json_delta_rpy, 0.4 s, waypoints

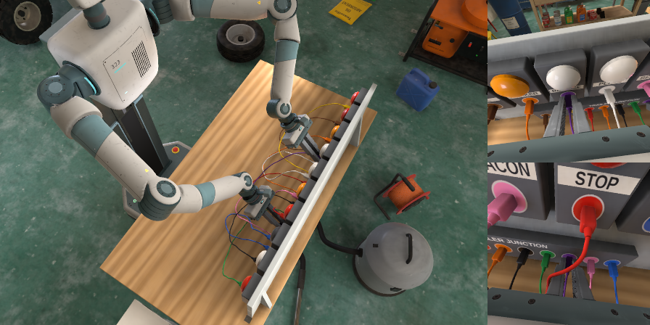R 782 -83 80, 70 0 -71, 0 -100 0, 14. L 783 184 210, 71 1 -71, 0 -100 -1, 14. Base. Camera 910 -521 1446, -26 38 -89, 85 52 -2

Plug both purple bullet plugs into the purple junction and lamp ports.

{"right": {"position": {"x": 0.7, "y": -0.2, "z": -0.3}, "grip": 0.22}, "left": {"position": {"x": 0.0, "y": -0.3, "z": -0.4}, "grip": 0.22}, "base": {"forward": 0.3, "left": 0.0, "turn_left": 0.0}}
